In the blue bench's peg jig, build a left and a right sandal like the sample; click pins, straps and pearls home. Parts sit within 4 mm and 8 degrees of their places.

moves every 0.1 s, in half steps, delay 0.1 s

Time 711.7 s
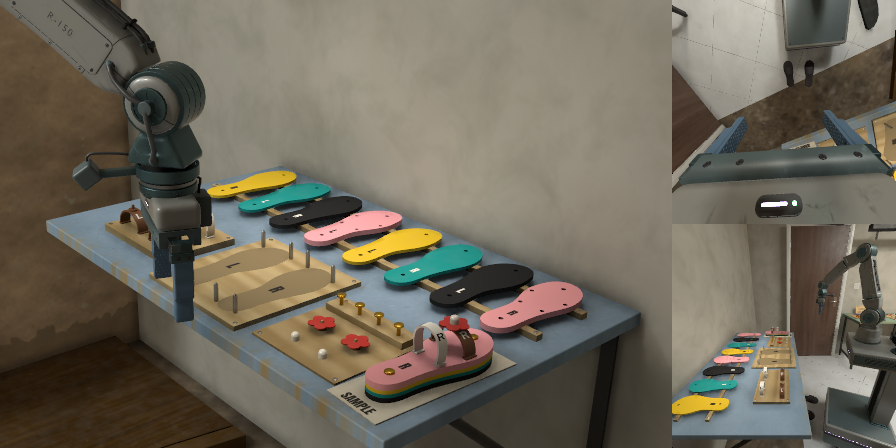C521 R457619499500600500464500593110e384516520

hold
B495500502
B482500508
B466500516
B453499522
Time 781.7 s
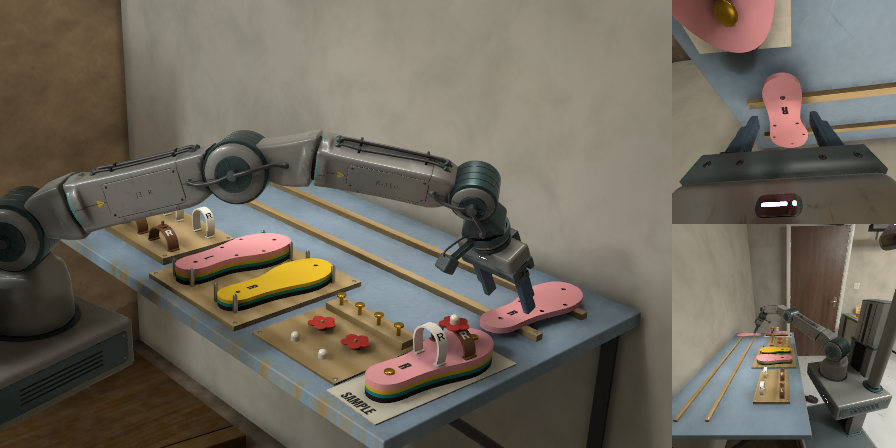C521 R575665597535589528437500577073e468609593

R500526500
R500534500
R500532500
R498524499
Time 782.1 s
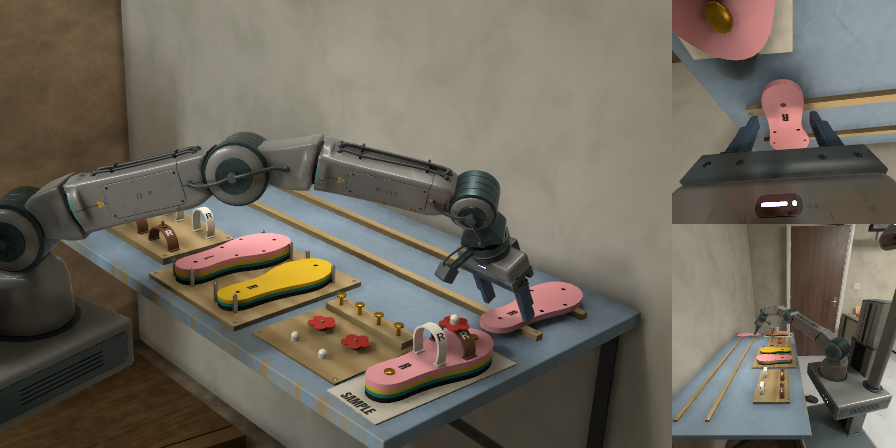C521 R575669596535589528437500577073e468610593

R500514500
R500506500
hold
R497500501500500500467
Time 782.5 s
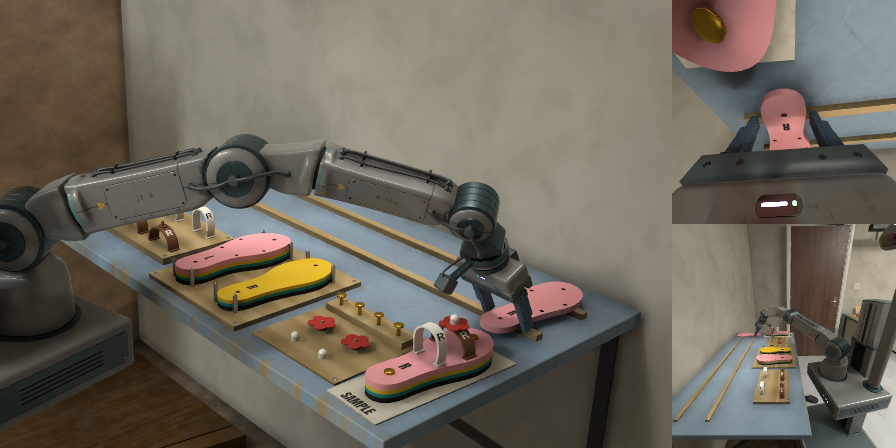C521 R575673596535589528437500577073e468611593

R500500500
hold
hold
R498496499
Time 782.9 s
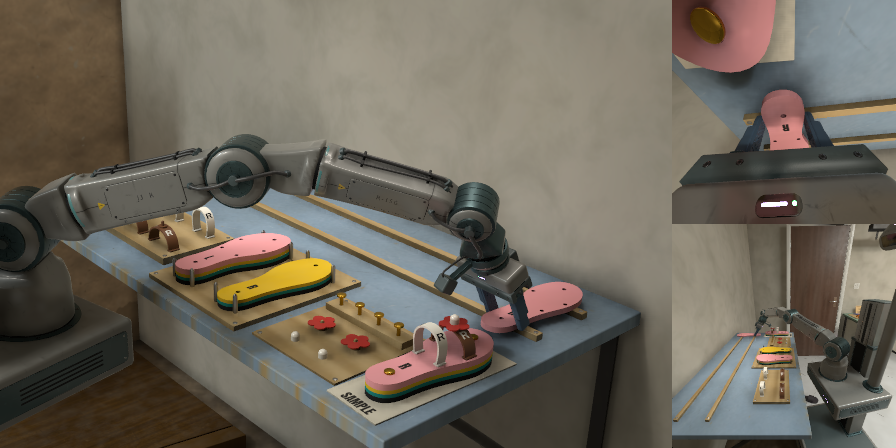C521 R575673596535589528437500577054e468611593

R498486499
R496470501
R473454504
R444444509
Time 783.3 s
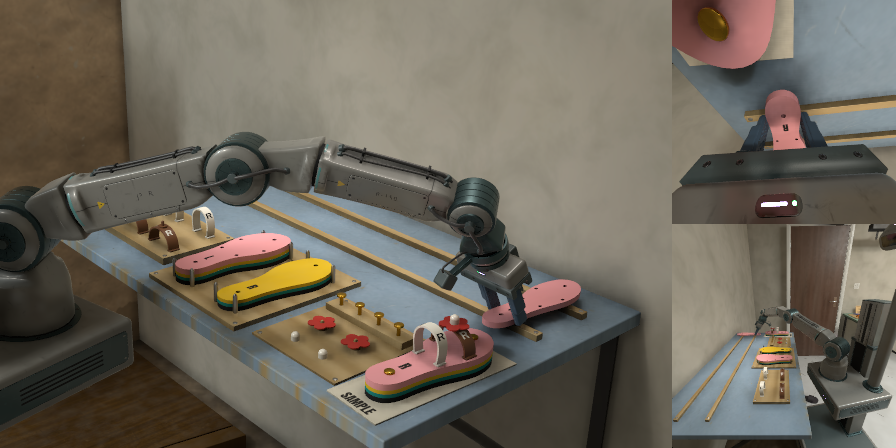C521 R575670596535589528437500577045e468609593

R413454513
R396476515
R387490514
R384492513
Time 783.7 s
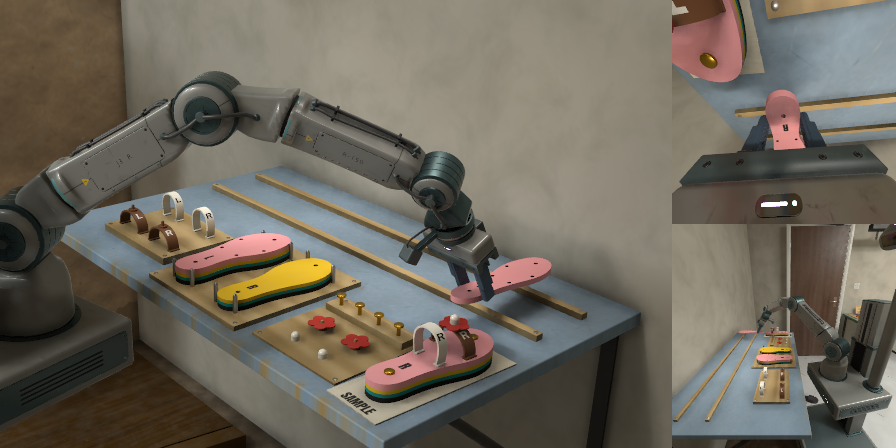C521 R562662598535589528437500577044e454584595

R385494514
R385494514
R385494516
R385494516
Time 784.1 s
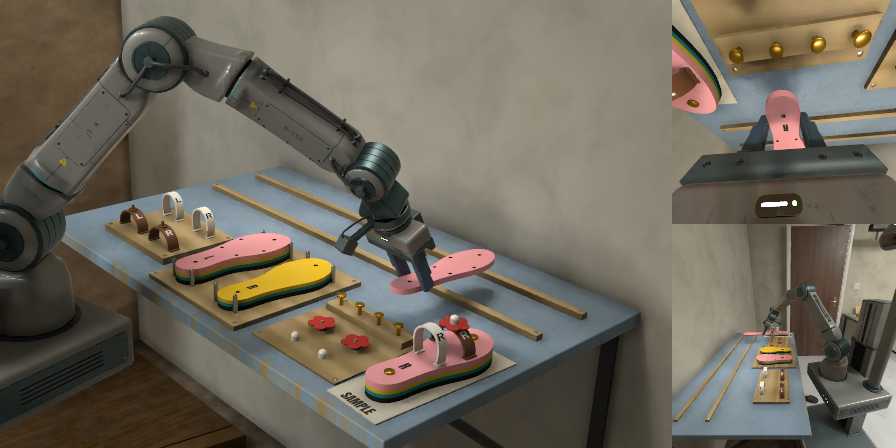C521 R535660602536589528437501578044e437566595

R387494514
R388492513
R387492514
R385492514
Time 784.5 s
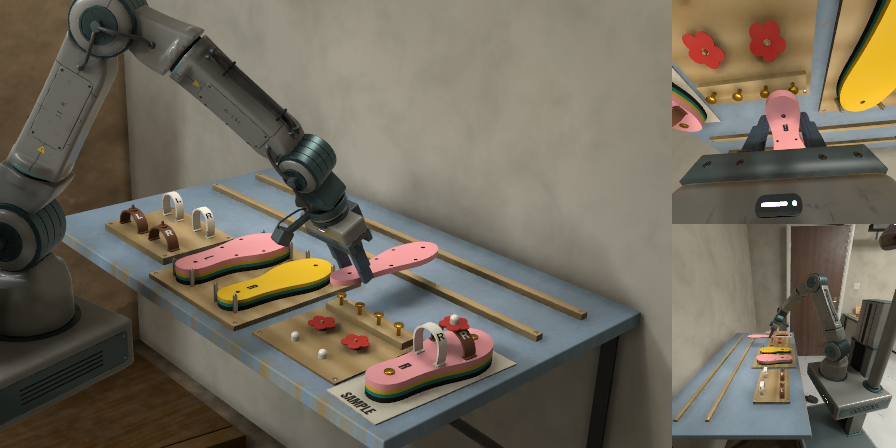C521 R511658605536589528437500578044e418555597

R387492514
R387492514
R389494515
R394500515
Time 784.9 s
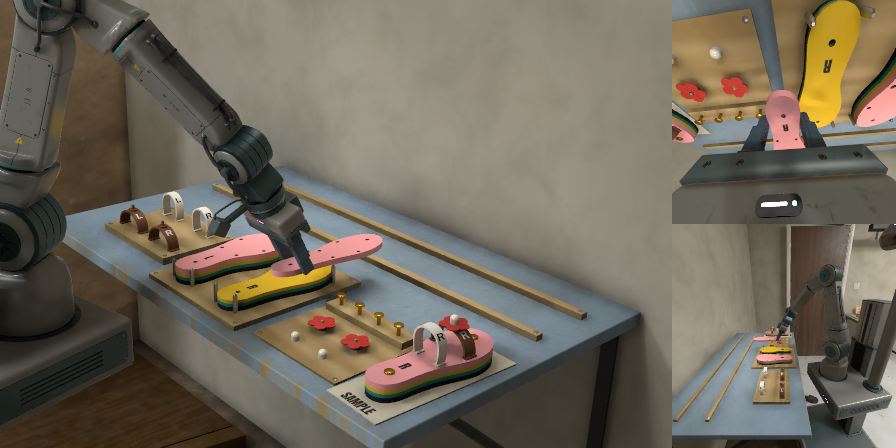C521 R487656608536589529437500578044e398548600

R416512510
R445526507
R473530504
R491526501
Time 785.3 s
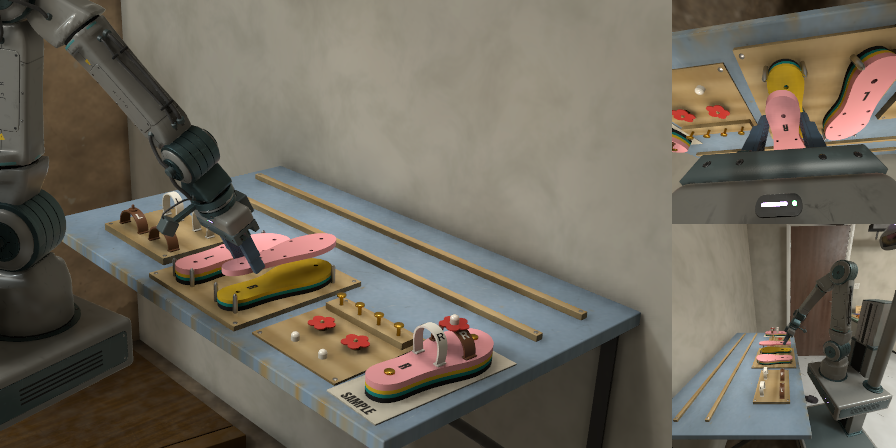C521 R469659611535589529437500578044e385546603

R500516500
hold
R502502501
hold
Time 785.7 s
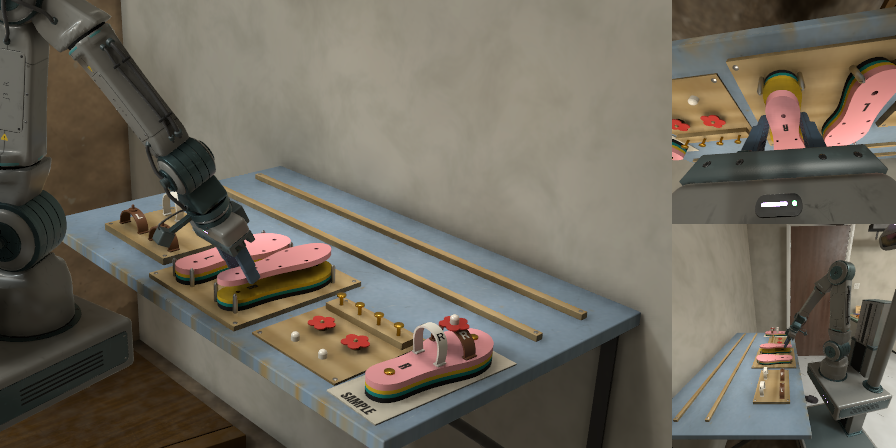C521 R468662611535589529437500577044e387546603

hold
R500498500
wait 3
R500502500
R498508499
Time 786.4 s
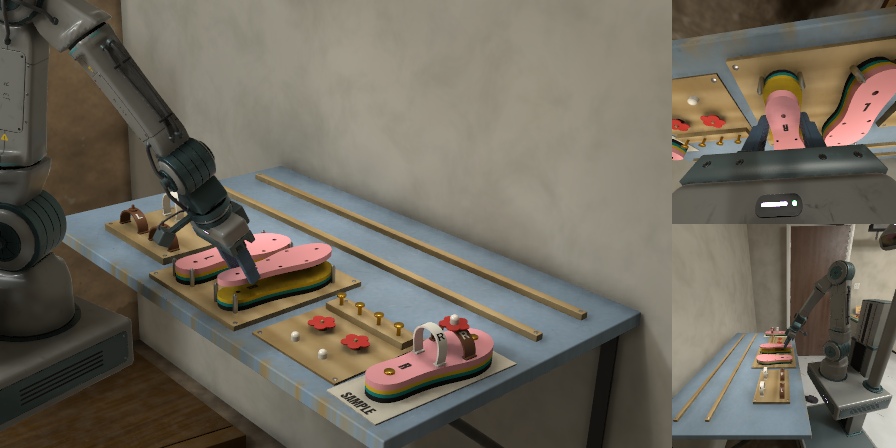C521 R468663611535589529437500577044e387546602

R498516499
R498520499500498500500
R500520500
R500518500
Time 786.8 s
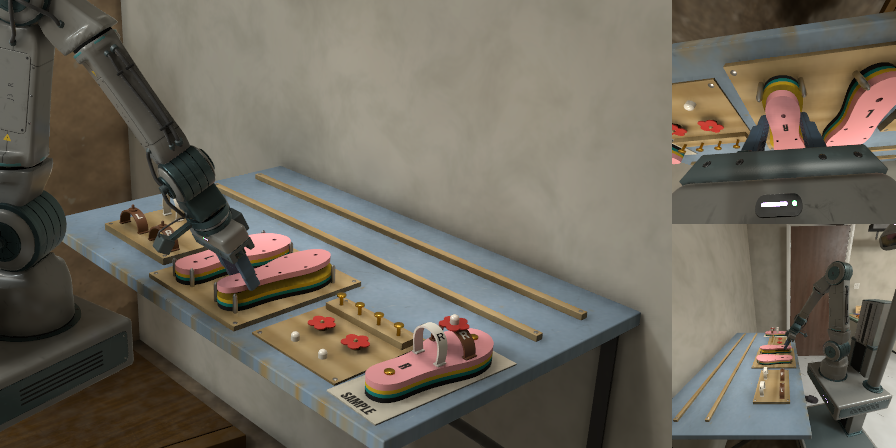C521 R467666611535589529436500577044e390546602

R500510500
R500504500500500500523
hold
R500500500
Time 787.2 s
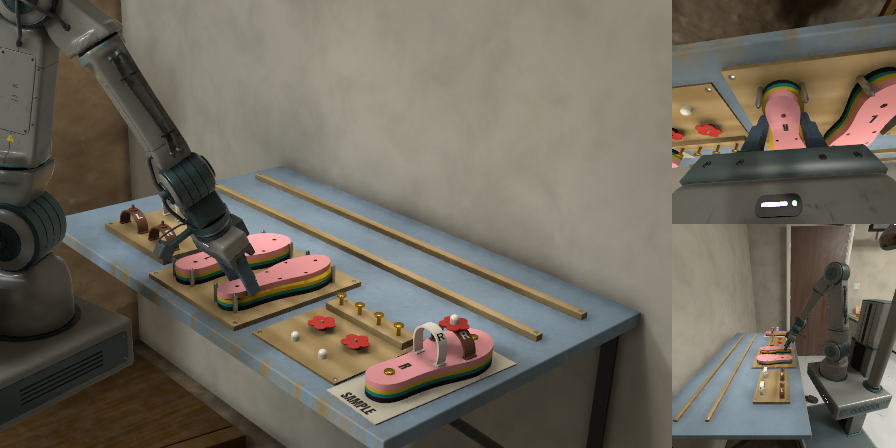C521 R468668611535589529436500577061e393547601

hold
hold
hold
R500488500
R504476499
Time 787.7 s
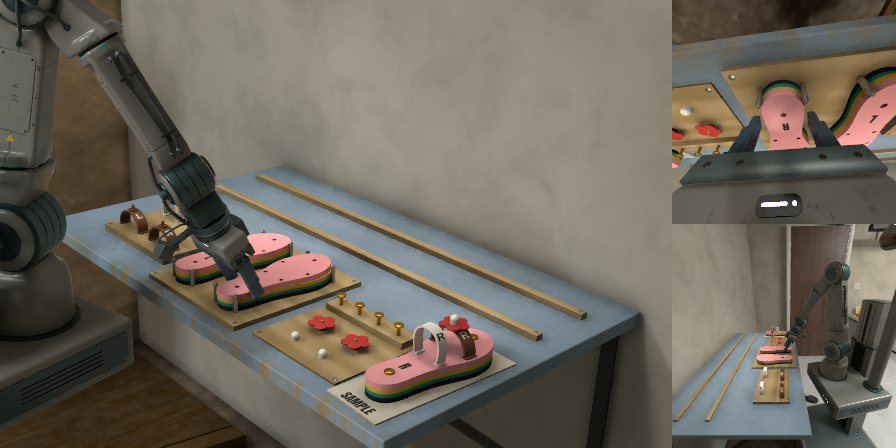C521 R467668611535589529436500577067e393547601

R527468496494500504500
R553470495490500511463
R575480492485498518500
R582490490482498523500
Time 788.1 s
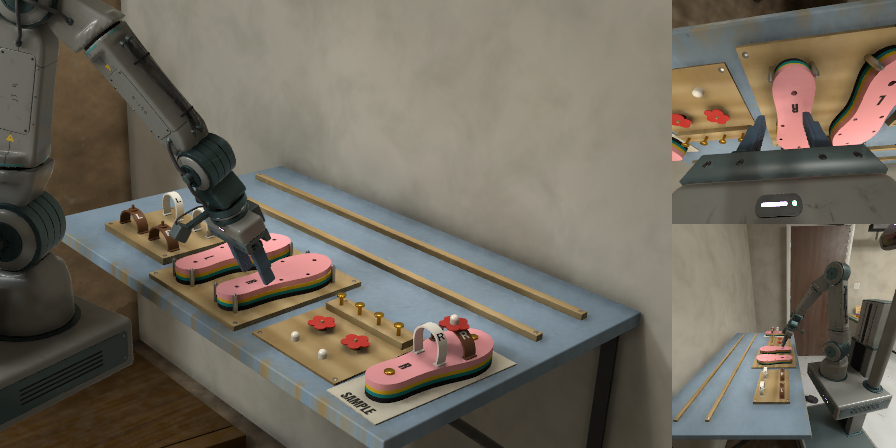C521 R475662610530592525436500577037e392547602

R586494489479498525500
R586496489477498524500
R582500488478498522500
R578504488480500521500
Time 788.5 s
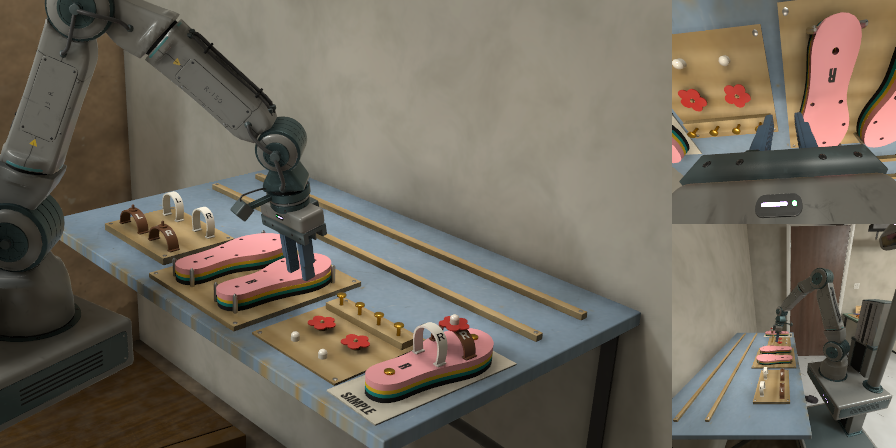C521 R491660608514598512435500576030e411551602

R565506490484500516500
R551508494490500511500
R533508496494500506500
R520510498
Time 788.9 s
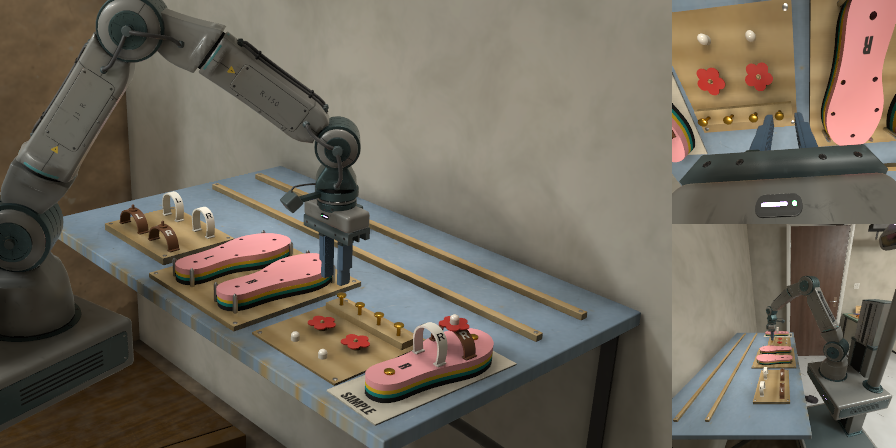C521 R506662606500600500435500576030e427559605

R509508499
R504504499
hold
hold
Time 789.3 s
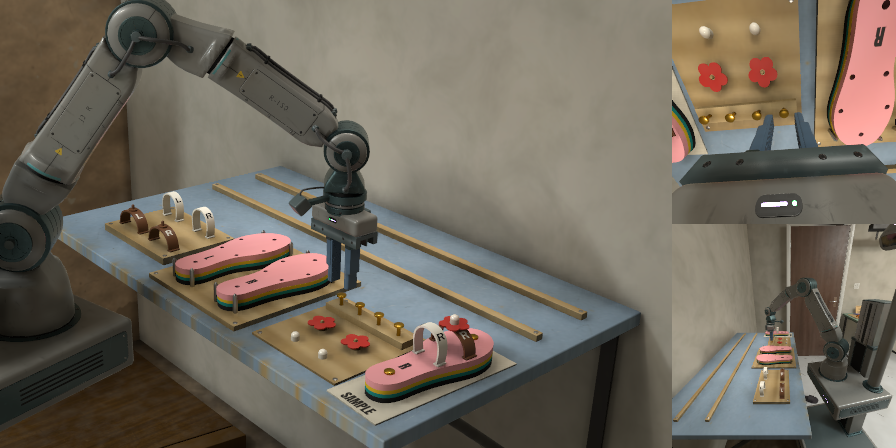C521 R508663605500600499435500576030e431561606

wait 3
R500506500
R500512500
R500518500
R499522502
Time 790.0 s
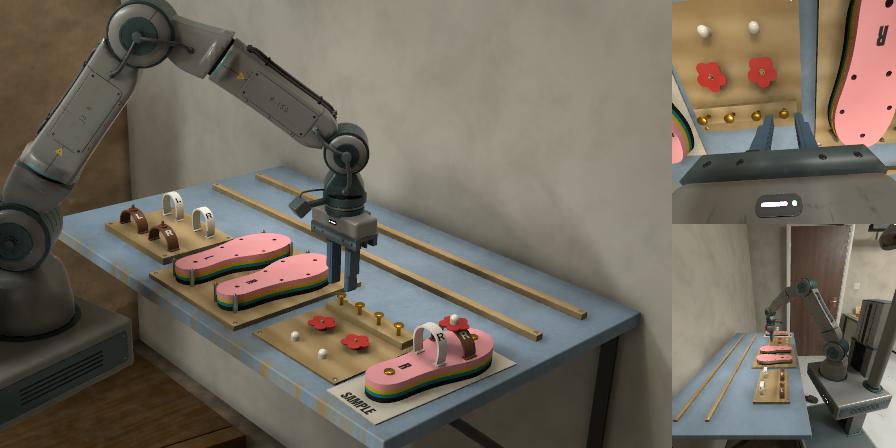C521 R508664605500600499435500576030e431562606

R500520500
R500514500500498500500
hold
R500504500
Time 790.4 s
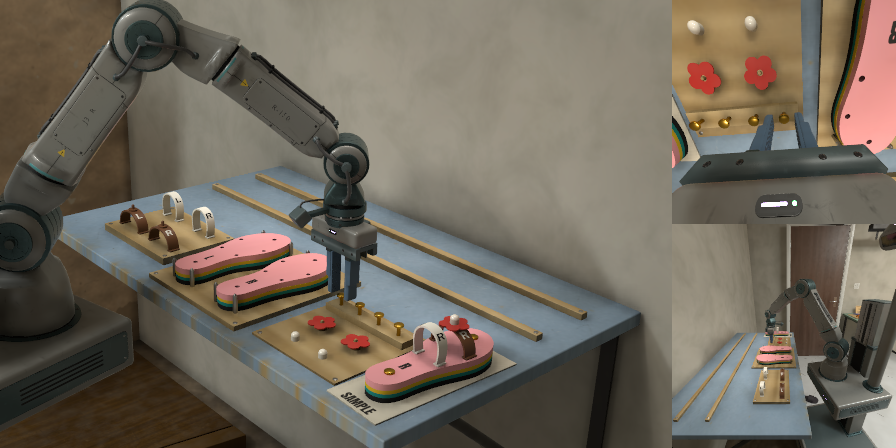C521 R508668606500600500434500575030e433563606

R500502500500500500470
hold
hold
hold
